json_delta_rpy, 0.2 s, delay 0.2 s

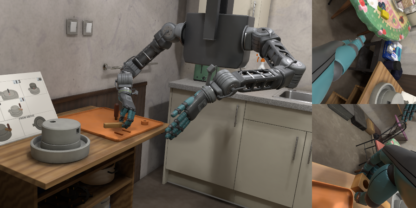R 504 -221 80, 35 -13 -93, 45 89 5, 27, tips 15 25 124, 24 66 125, 6 67 125, -10 43 56. L 723 107 259, 18 -97 -19, -69 -26 68, 29, tips 55 -104 74, 27 -144 97, 5 -153 102, -18 -145 97. Base. Camera 1668 594 518, -85 -48 -23, -50 86 7

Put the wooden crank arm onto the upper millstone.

{"right": {"position": {"x": 41.9, "y": 17.4, "z": 5.7}, "rotation": {"roll": -0.7, "pitch": -1.2, "yaw": -8.1}, "grip": 0.12}}
